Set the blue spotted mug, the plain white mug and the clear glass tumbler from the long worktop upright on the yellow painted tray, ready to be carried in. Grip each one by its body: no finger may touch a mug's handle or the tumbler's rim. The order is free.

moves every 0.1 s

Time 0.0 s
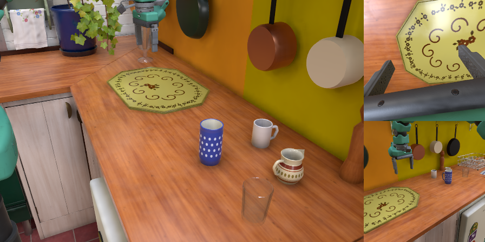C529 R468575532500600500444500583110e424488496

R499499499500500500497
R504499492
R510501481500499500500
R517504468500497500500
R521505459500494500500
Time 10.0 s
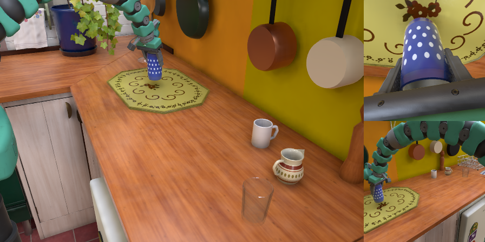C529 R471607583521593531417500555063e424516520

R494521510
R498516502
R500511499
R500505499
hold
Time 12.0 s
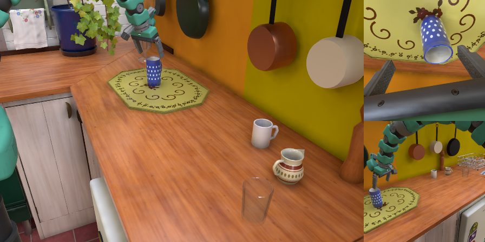C529 R470591569522592532418500558107e418502511

R530491453500509499500
R533501452500511498500
R534502453500512498500
R535503452501513498500
R535504453501513498500
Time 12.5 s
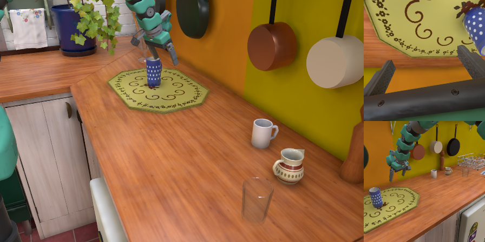C529 R487592544531591528432501573107e426498497

R534504452500512497500
R534503452500512497492
R534503453501512497500
R535503453501512498500
R534504453501512498500
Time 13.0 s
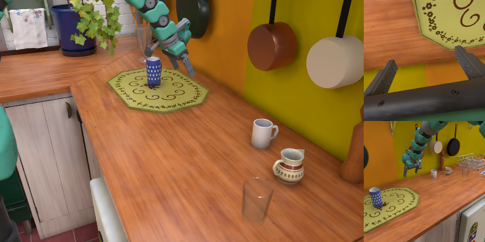C529 R505595519539589522450501586099e435500483

R534504452500512497500
R533504452500512497500
R534503453501512498500
R535504452501513498500
R534504453501513497500
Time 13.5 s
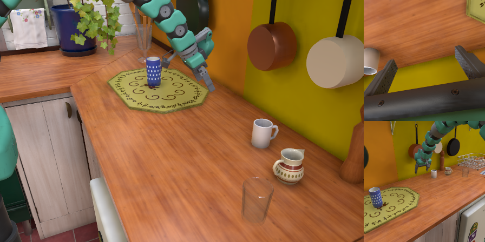C529 R524598493546588513470501595099e446504470

R533504453501512497500
R533504452501512497500
R533504452501512497500
R534504452501512497500
R532504455500510498500
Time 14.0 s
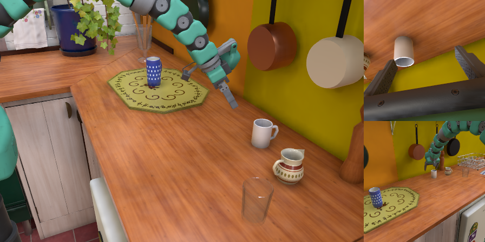C529 R541601468552586505491500600099e456511457

R529505458500507499500
R525502465500504498500
R518501474500502498500
R509501487500501499500
hold
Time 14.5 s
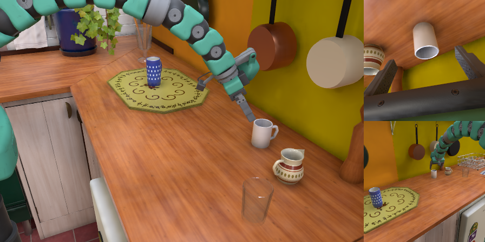C529 R551603454553585502497500600099e463517447

R500497500
hold
hold
hold
R507510500
R515522500
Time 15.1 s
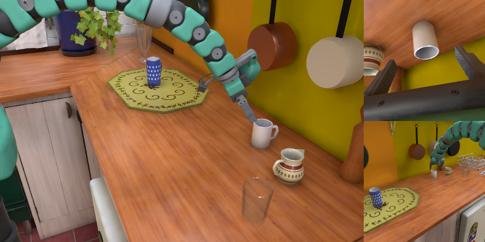C529 R553605455553585502497500600099e464519447

R522534501
R523539501
R522536500
R518533499
R513524499
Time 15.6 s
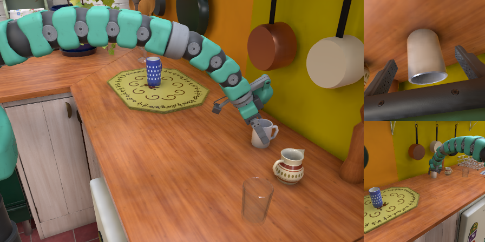C529 R564624455552585502497500600099e475540447

R510516500
R504508500
hold
hold
R499497500500500500460
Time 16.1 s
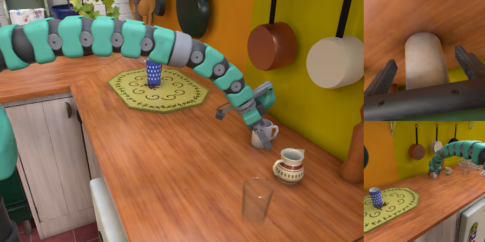C529 R566627455553585502497500600099e476547446

R500498500500500500460
R500498500500500500460
R499498499500500500460
R499498499500500500460
R499498500500500500460
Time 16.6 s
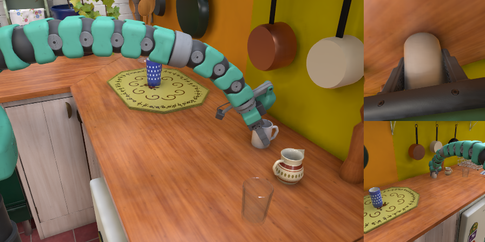C529 R566627455553585502497500600055e477547447

R500498500500500500490
R500498500500500500490
R499497499500500500490
R499492499
R499485500
R499477500
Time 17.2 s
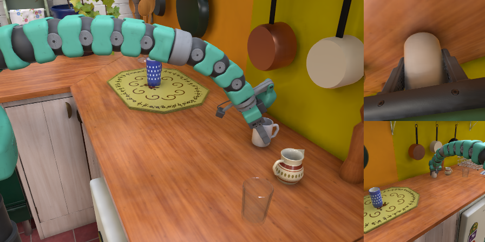C529 R566624455553585502497500600055e476545447

R499473500
R499476499
R500481500
R500488500
hold
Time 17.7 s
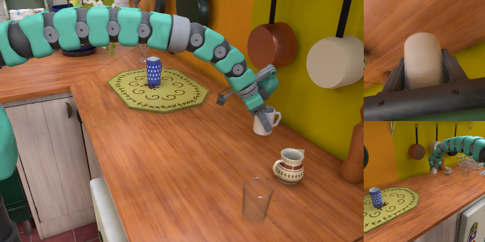C529 R566615455552585502497500600055e475538447

hold
hold
R493497511500500499500
R485497523
R477496536
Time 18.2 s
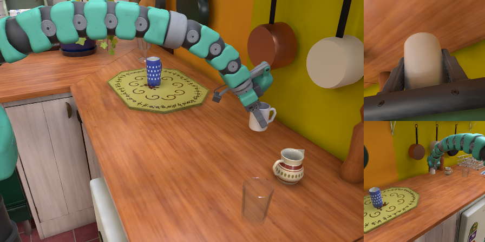C529 R563614462554584502497500600055e473535450

R473499542
R472498546
R472497546
R470498545
R470499547500500501500
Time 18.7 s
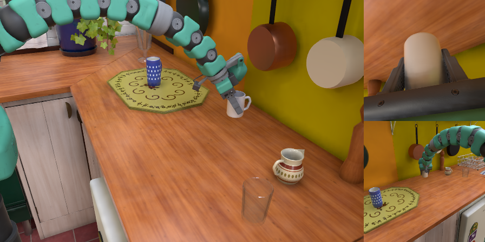C529 R548614486553585501497500600055e464528467

R472496547
R471497546
R471498546
R471498547
R472497546
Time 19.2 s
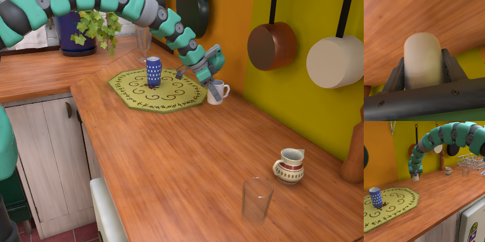C529 R533614511553585501497500600055e453525485

R471497547
R471498546
R471498546e479507527
R471498546
R471499545
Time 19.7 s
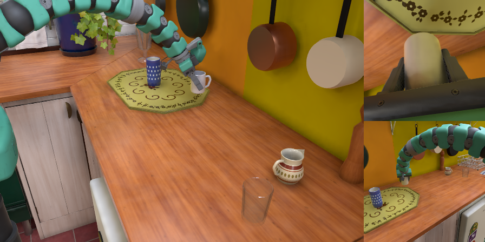C529 R518614536553585501497500600055e442528501

R472500546
R473503544
R476508538
R481512530
R488520518
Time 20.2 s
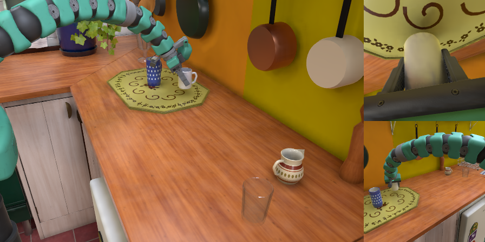C529 R506619556553585501497500600055e436535514

R493520509
R498515502
R499510500
R499504499
R499500499
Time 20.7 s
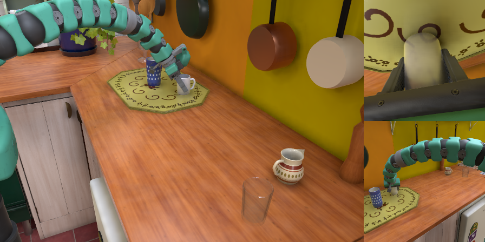C529 R506626557553585502497500600055e436541515

hold
hold
R500499500500500500540
R500499500500500500540
R500499499500500500540
R499499499500500500531
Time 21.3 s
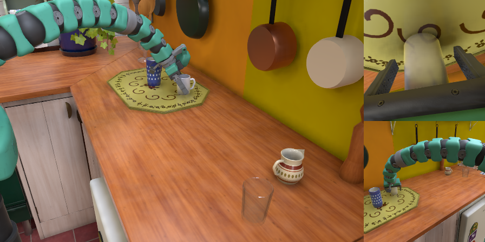C529 R506626557553585502497500600095e436542515

hold
hold
hold
hold
R496492500
R489481500
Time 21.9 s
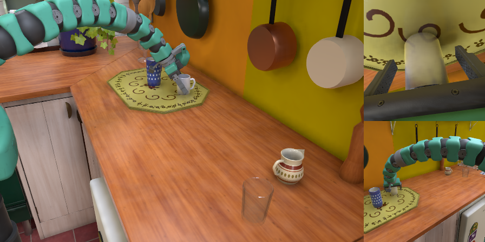C529 R505624557553585502497500600100e435541515

R481468499
R475459498
R473455494
R475455487
R484465472500501500500
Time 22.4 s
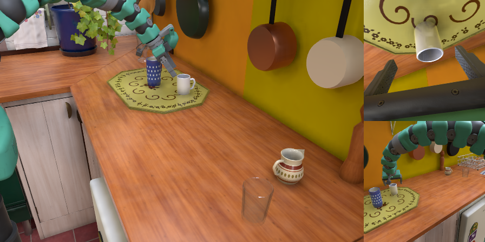C529 R493604553553584502497499600100e421520516

R494477457499503499500
R504489448499504498500
R508496445499504498500
R510500445499505498500
R511501444498506497500
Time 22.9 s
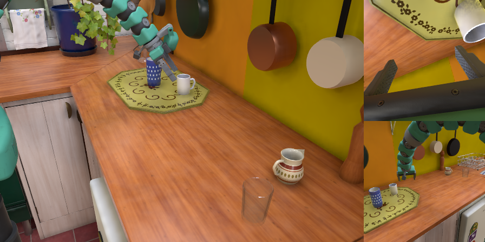C529 R495600526557582498504500600100e416509507

R512500444498505496500
R512501445499505497500
R512501444499506497500
R512500445499505496500
R511500445498505496500
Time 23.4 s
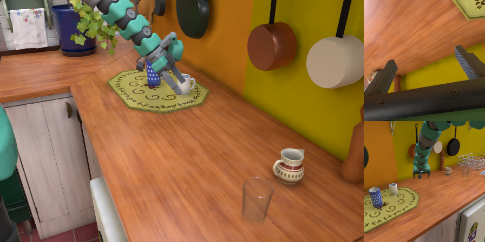C529 R501601496561579491513501599100e418508496

R511501444498505497500
R511501446499505497507
R511501445499505497500
R511501445499506496500
R512501446499506496500
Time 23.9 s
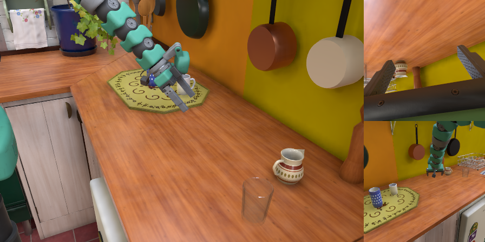C529 R508603467564575484523501597107e424509485

R512500446499505496500
R511501445499505497500
R510501444499505497500
R511501444499505496500
R511501445499505496500
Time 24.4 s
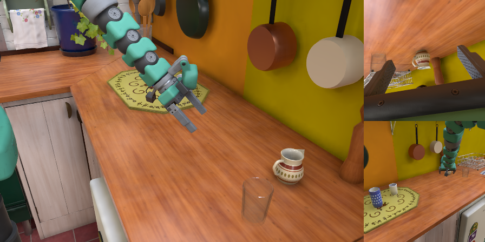C529 R514604438566571477532501595107e431512470

R511501446499505496500
R511501445499505496500
R510501445499506496500
R510501444499506497500
R511501445499505497500
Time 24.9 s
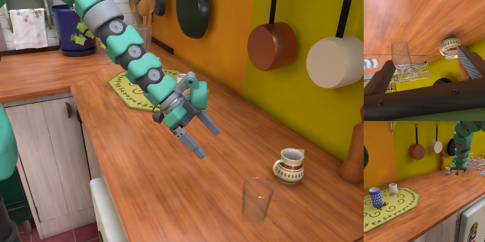C529 R519605409567567469541501591107e439517453

R511500447499504497500
R511499450499503497500
R510499456499502497500
R507500465
R504499479
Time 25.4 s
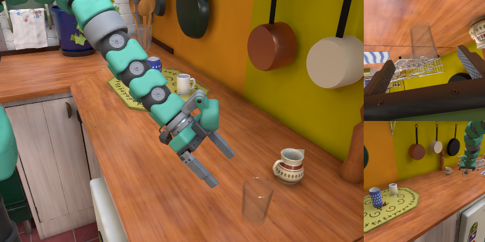C529 R524606386568565466545500590107e445520434

R502499491
hold
hold
hold
R508507495
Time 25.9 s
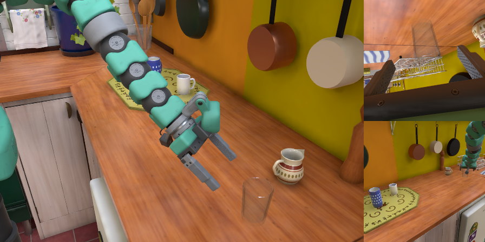C529 R524606385569564466544500590107e445520432

R516515491
R517516491
R511510494
R509507495
R508508494
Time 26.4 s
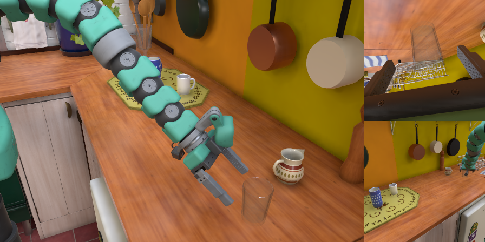C529 R532614381568565466545501589107e448529426

R509507496
R509509497
R508508496
R509508494e504511482
R513508493e510509480
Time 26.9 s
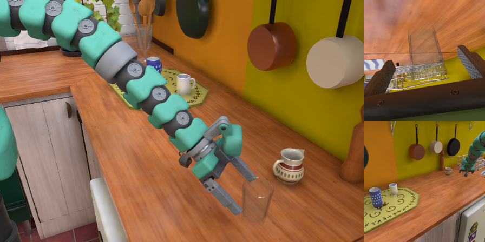C529 R536618379568565466544500590107e448537419

R514512492e508513478
R515512491e508516476
R514508493e507514479
R509507495e505510486
hold
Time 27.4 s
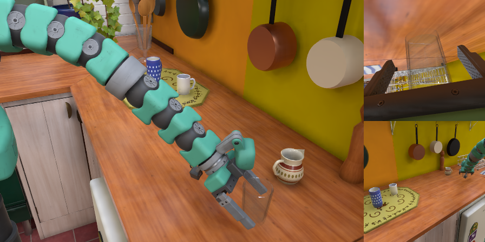C529 R543624375568565466545500590107e452543409

hold
R500498501
R501499500500500500460
R500499500500500500460
R500499500500500500460
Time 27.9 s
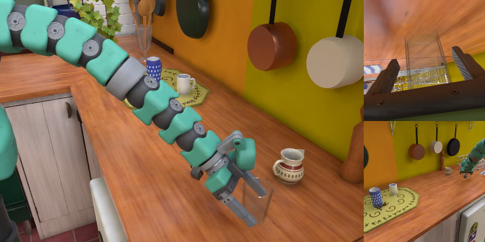C529 R543624375568565466544500590075e452543408

R500498500500500499460
R500499500500500499460
R499499500500500500460
R499499500500500500490
R500499500500500500490
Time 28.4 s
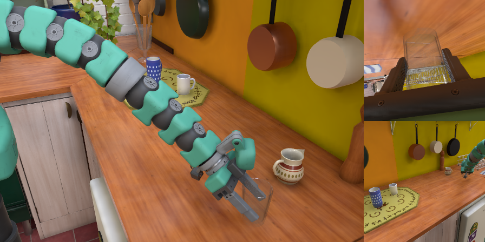C529 R543624375569564466545500590060e452544408

R500496500501500500490
R500490501
R499483500500500500500
R499477499
R499474499
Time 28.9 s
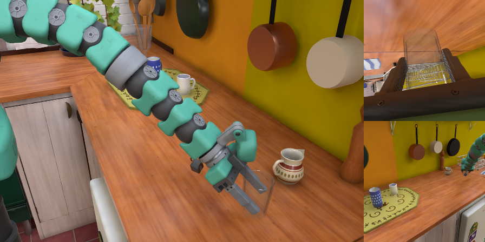C529 R543617375569564466544500590060e453538411

R500476500
R499483501
R499492500
hold
R500497499
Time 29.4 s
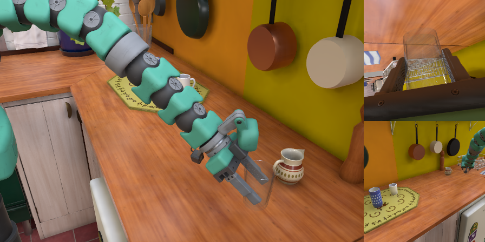C529 R543612375568565466544500590060e454531414

hold
R497497504
R493498517
R488498531
R483498543500499500500
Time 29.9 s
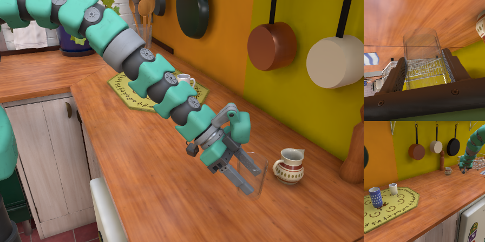C529 R539611384569564466544500590060e452530421

R479499550500498501500
R478499553500497501500
R479499555500496500500
R478500553500497501500
R478499554500497501500
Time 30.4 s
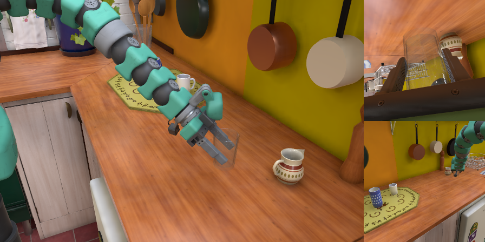C529 R529611412571564470539500592060e442530450

R478500556500497501500
R478499556500496500500
R477499555500496501500
R478499554500497501500
R478499554500497501500
